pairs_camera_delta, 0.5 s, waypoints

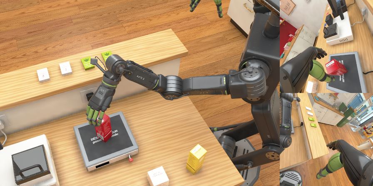R 269 -330 1187, 1 64 77, -92 -29 25, 96, tips 15 -12 123, 21 106 124, 4 106 125, -13 107 122, -28 104 102. L -160 80 1170, 1 64 76, 62 -60 50, 81, tips 15 2 125, 21 -95 125, 4 -95 125, -12 -96 122, -28 -95 107. Camera 2080, -1 -64 -77

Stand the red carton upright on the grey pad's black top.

R: position x=+0 y=+0 z=+0 | L: position x=+0 y=-44 z=-52 thumb thumb_x=+0 thumb_y=+0 thumb_z=+0 index index_x=+0 index_y=+0 index_z=+0 middle middle_x=+0 middle_y=+0 middle_z=+0 ring ring_x=+0 ring_y=+0 ring_z=+0 little little_x=+0 little_y=-2 little_z=+0
